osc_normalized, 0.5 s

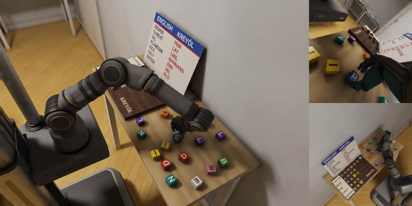R 446 -185 46, 0 0 -100, 6 100 0, 36, tips 12 15 105, 18 63 105, 3 64 105. Base. Camera 101 -632 755, 34 64 -69, 88 -47 0

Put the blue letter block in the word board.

[-0.003, 0.002, -0.011, 0.006, 0.004, -0.012, 0.08, 0.000, 0.000, 0.000, 0.000, 0.000, 0.000, 0.000, 0.000, 0.000, 0.000, 0.000, 0.000]
